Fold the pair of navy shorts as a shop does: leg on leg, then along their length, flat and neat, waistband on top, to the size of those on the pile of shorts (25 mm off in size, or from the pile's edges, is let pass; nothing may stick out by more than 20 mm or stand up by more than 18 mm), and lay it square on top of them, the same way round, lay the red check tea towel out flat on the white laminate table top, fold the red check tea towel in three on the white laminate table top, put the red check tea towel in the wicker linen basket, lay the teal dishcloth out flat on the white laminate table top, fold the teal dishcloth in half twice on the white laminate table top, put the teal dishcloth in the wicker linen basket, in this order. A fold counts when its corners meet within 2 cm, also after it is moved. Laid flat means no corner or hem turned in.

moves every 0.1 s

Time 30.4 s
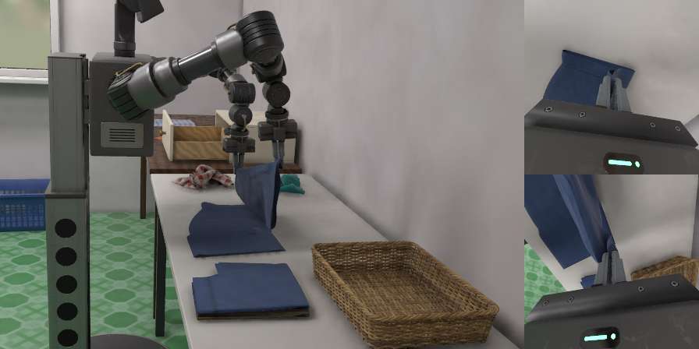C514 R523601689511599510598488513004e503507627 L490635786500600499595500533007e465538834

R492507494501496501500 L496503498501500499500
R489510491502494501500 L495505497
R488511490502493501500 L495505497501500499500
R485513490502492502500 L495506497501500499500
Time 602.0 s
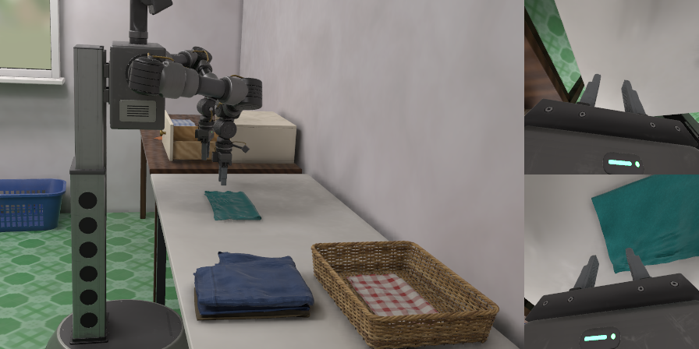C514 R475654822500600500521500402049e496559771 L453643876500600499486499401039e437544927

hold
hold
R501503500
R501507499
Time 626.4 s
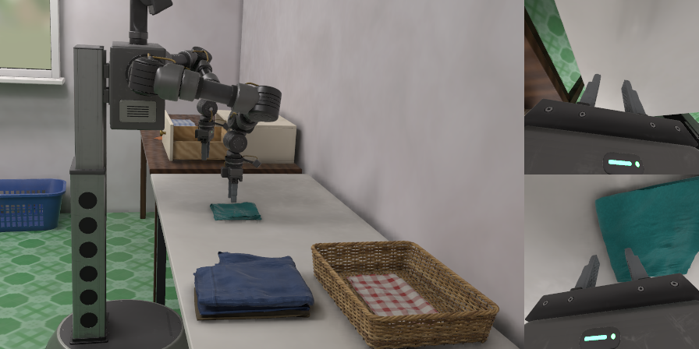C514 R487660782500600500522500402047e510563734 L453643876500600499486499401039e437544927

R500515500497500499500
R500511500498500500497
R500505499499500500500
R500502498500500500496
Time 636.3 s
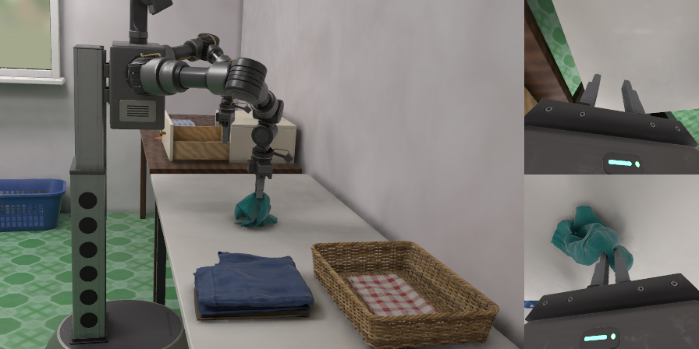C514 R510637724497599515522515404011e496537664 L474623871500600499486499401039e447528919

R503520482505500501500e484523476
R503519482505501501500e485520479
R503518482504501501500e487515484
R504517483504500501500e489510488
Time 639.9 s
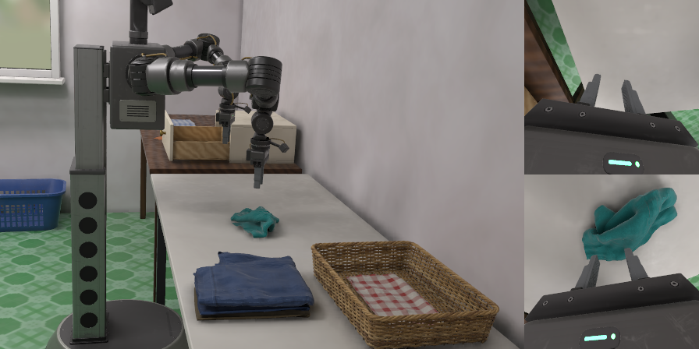C514 R509633745500600501482501402046e508536688 L474623871500600499486499401039e447528919

R497500535499512500500
R497504533500512500500
R498508530500511500500
R498511530500510500500
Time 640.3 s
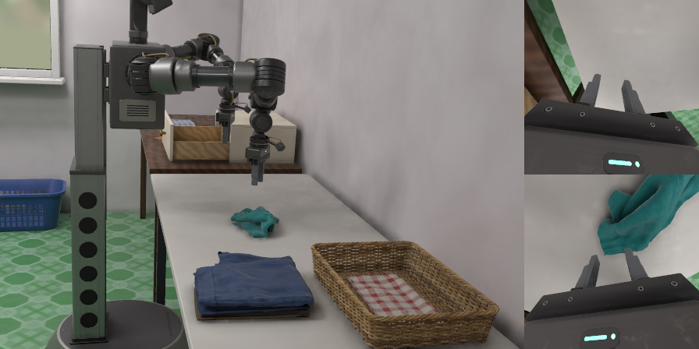C514 R509635759500600500466500406046e512538703 L474623871500600499486500401039e447528919

R498512529500510500500
R498515528500510500500
R499516527500510500500
R499517526501510500500
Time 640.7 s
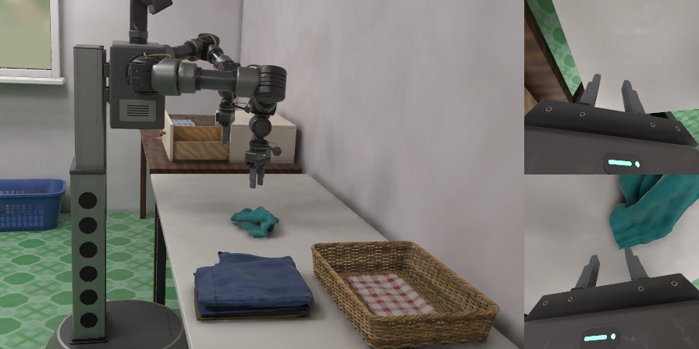C514 R508642771500600500452499412046e513544716 L474623871500600499486500401039e447528919

R499516522501508500500
R500510514500505500500e499505514
hold
hold
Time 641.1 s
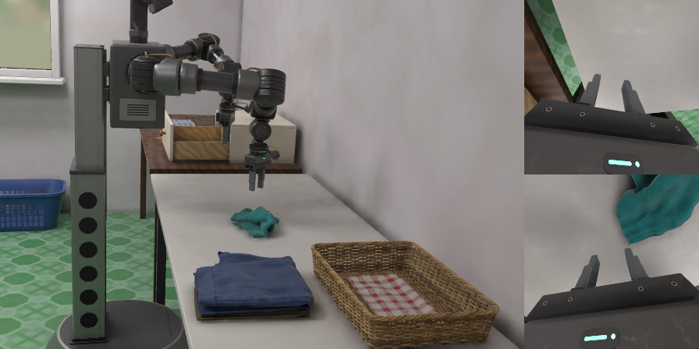C514 R508645776500600500446500416046e513547723 L475623871500600499486499401039e447528919

hold
hold
R500500500
R498501498500499500500
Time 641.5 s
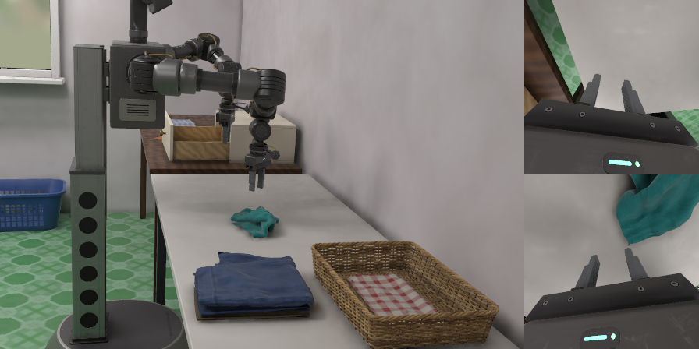C514 R508645776500600500446500416046e513547723 L474623871500600499486499401039e447528919

R496503495500498500500
R494507490500496500500
R492511486500494500500
R492515485500493500500
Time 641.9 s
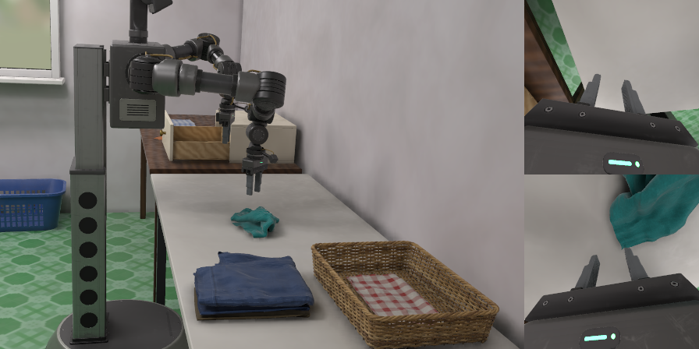C514 R506648772500600500451500413046e513549720 L474623871500600499486499401039e447528919

R491518485500491500500
R493520488500491500500
R496521494500493500500
R499522497500496500500
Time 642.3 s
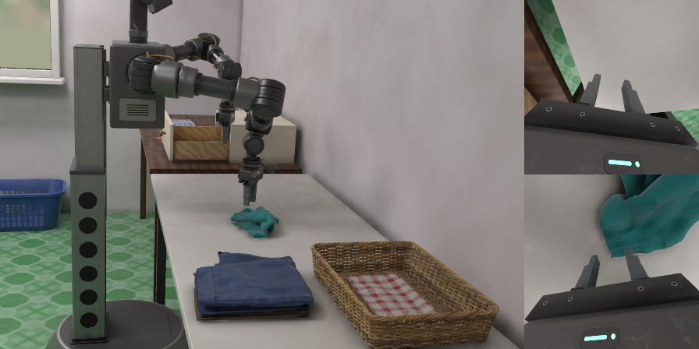C514 R503658767500600500463500407046e513555717 L474623871500600499486499401039e447528919

R500521499
R500518500
R500513500
R499508500500500499495
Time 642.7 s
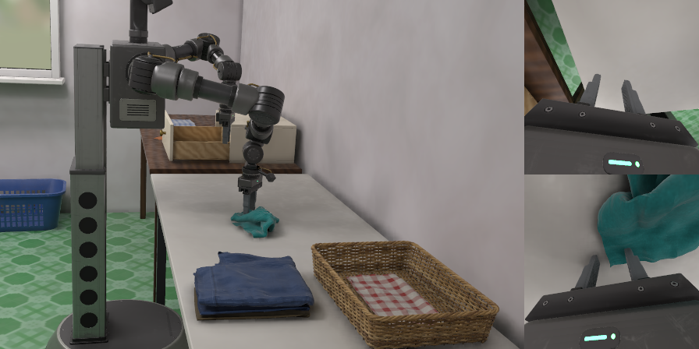C514 R503664767500600500463500407046e512561717 L474623871500600499486499401039e447528919

R499503498
R498501497
R499501497500500500494
R499502497
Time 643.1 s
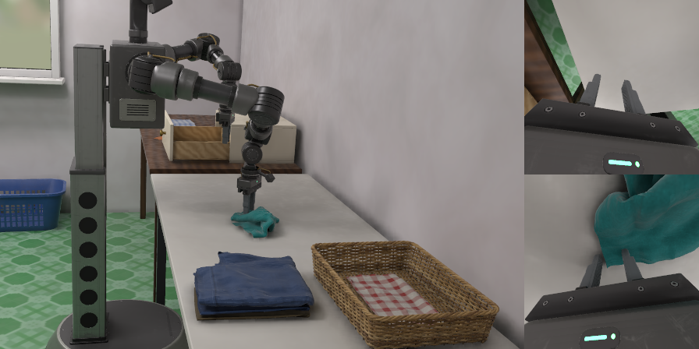C514 R502665766500600499463500407036e512561717 L474623871500600499486499401039e447528919

R499502497501500500495
R499501496
R499501496500500500495
R499502496
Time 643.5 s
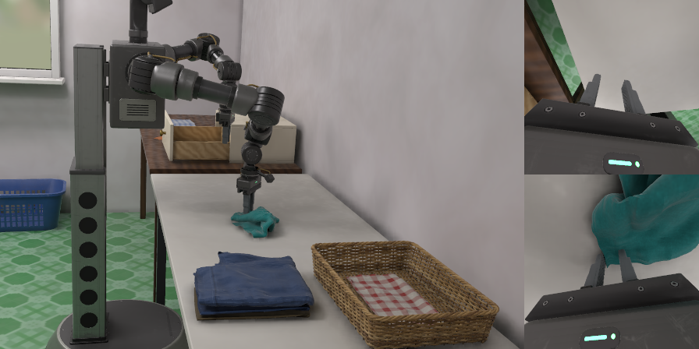C514 R502665765500600500463500407026e512561715 L474623871500600499486499401039e447528919

R499502497500500500495
R498501496
R498502496500500500495
R499502496
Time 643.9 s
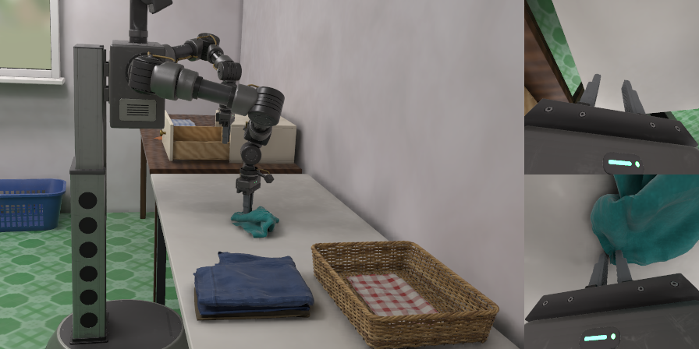C514 R502665764500600500464500407015e512561714 L474623871500600499486499401039e447528919

R499501496500500500495
R499501496
R499502497500500500497
R499502497
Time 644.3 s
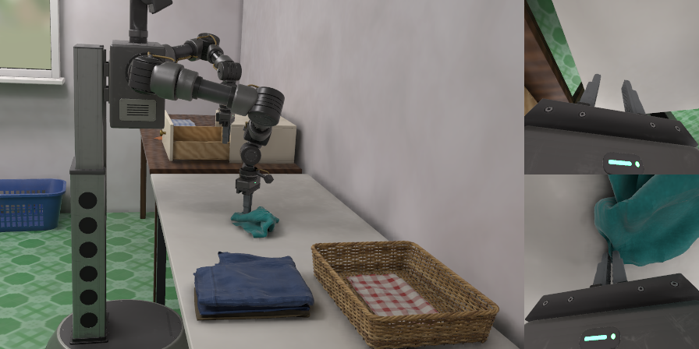C514 R501665763500600500464500407006e512561713 L474623871500600499486499401039e447528919

hold
hold
R499502499500500500497
hold
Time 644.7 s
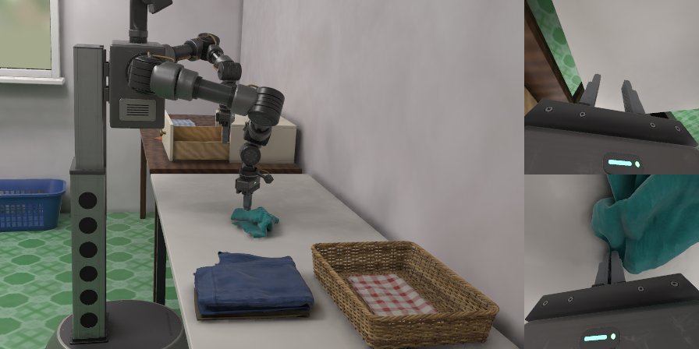C514 R501665763501600500464500407002e512561713 L474623871500600499486499401039e447528919

hold
hold
hold
R500502499500500501504
Re501498501 Le500499499
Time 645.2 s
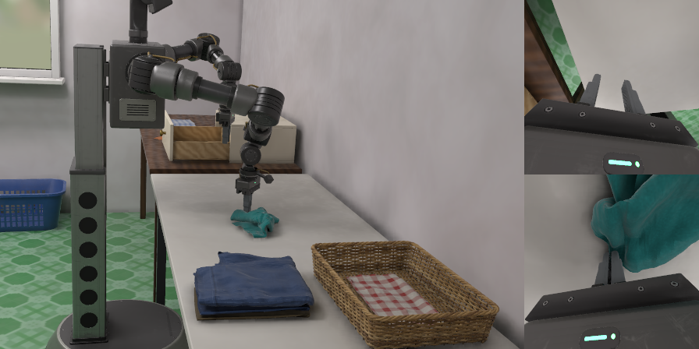C514 R501665763500600500464500407002e512561713 L474623871500600499486499401039e447528919

R500498499500500500500 L500496500
R499491499e500490501 L500489500e500489499
R500481500e500482500 L500480499e501480500
R500475500e500476500 L500476499e501476499
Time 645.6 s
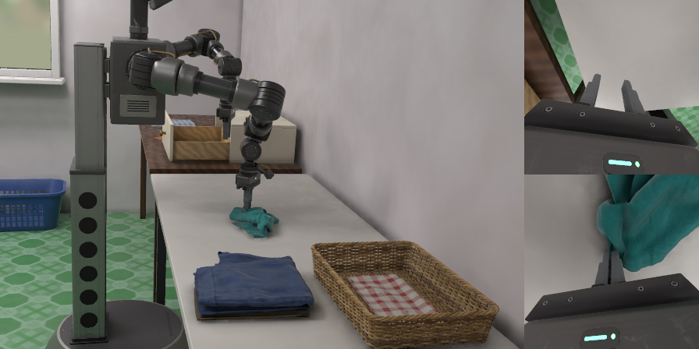C514 R501659762500600500464500407002e512557713 L475617871500600499486499401039e447523919

R500476500e500476500 L499476500e500477500
R500479500e500478501 L499479500e500479500
R500486500e500485501 L500486500e501485500
hold
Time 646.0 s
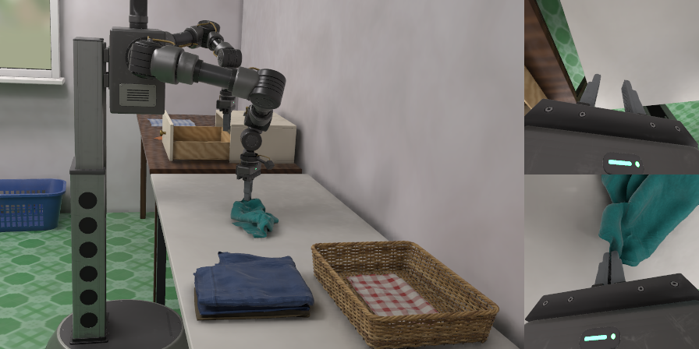C514 R501652762500600500464500407002e512548713 L474610871500600499486499401039e447514919

hold
hold
hold
R500499500
R500498500
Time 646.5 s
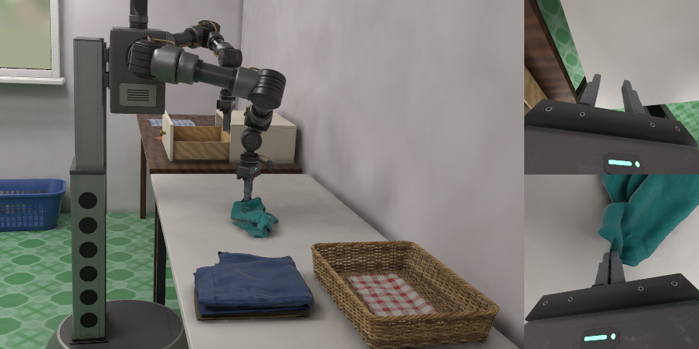C514 R501652762500600500464500407002e512548713 L474610871500600499486499401039e447514919

R500494500 L501500500500500499500
R500490499 L502500500500500498503
R500487499500501500500 L503500499499501498500
R500485499 L503500499499501497500
